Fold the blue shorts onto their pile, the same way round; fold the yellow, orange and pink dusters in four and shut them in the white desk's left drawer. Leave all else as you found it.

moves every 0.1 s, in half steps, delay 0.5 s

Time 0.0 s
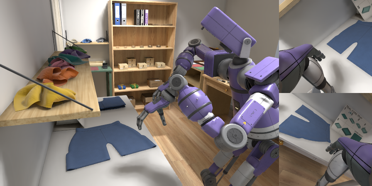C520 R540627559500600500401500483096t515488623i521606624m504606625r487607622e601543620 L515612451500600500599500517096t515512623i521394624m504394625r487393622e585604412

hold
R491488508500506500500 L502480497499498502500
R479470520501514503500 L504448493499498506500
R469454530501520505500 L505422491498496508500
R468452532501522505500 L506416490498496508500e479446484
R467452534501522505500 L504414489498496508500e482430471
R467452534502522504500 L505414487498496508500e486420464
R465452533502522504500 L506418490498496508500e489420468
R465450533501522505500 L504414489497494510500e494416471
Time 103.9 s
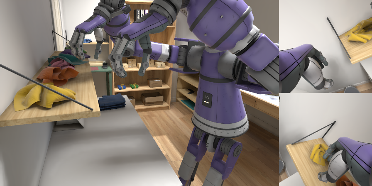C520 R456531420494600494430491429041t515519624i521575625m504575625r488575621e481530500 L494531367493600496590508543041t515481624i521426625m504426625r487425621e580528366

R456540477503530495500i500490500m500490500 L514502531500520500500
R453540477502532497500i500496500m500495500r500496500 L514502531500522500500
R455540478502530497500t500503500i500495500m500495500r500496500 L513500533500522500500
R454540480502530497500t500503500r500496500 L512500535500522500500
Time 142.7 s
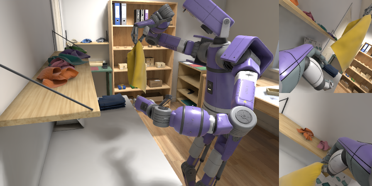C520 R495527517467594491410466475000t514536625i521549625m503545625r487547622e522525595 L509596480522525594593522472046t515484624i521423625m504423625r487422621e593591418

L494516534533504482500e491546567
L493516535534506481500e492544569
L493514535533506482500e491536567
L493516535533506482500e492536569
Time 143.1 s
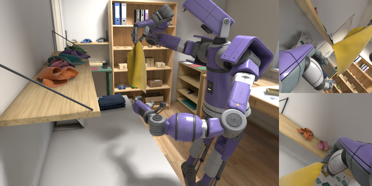C520 R494527517467594491410466475000t514536625i521549625m503545625r487547622e522525595 L507597487527498596595516473046t515484624i521423625m504423625r487422621e590597427

L492512534533504482500e494530570
L493514535534504481500e494526570
L495512536533504482500
L494514538533506482500
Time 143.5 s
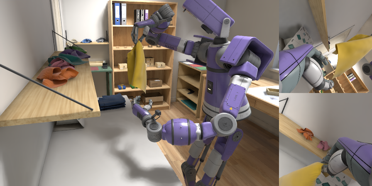C520 R494528517467594491410466475000t514536625i521549625m503545625r487547622e522525594 L506600494529472591596510473046t515484624i521423625m504423625r487422621e588606440

L495514536533506482500
L494512534531504483500
L497508521520502489500
hold
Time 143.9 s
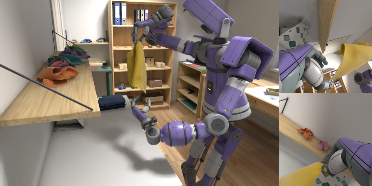C520 R495527517467594491410466475000t514536625i521549625m503545625r487547622e522525594 L505601501527447581596504471046t515484624i521423625m504423625r487422621e587611454

hold
L500500500
hold
hold
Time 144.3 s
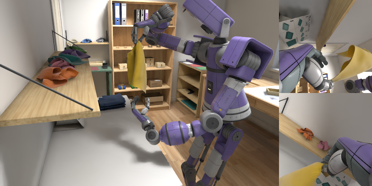C520 R494527517467594491410466475000t514536625i521549625m503545625r487547622e522525594 L504603507522430567595500469046t515484624i521423625m504423625r487422621e585613464

hold
hold
hold
L504490509
L505480519
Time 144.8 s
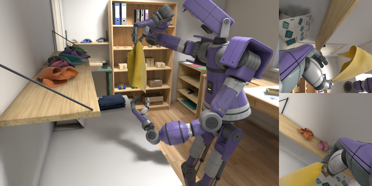C520 R495527517467594491410466475000t514536625i521549625m503545625r487547622e522525594 L503603507522429567595500469046t515484624i521423625m504423625r487422621e585613464

L508474526
L507474525
L508474523
L508474523
L508474526
L508476523
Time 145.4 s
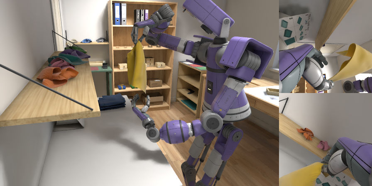C520 R495527517467594491410466475000t514536625i521549625m503545625r487547622e522525595 L504600510522429567595500469046t515484624i521423625m504423625r487422621e588614465

L505484515
hold
hold
hold
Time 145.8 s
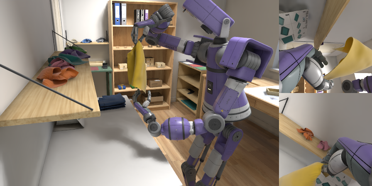C520 R494527517467594491410466475000t514536625i521549625m503545625r487547622e522525595 L506595514522429567595500469046t515484624i521423625m504423625r487422621e590615466

hold
Lt500497500i500503500m500503500r500502500
Lt500495500i500505500m500505500r500505500
Lt500495500i500505500
Lt500496500i500505500m500505500r500504500
Lt500496500i500505500m500505500r500504500
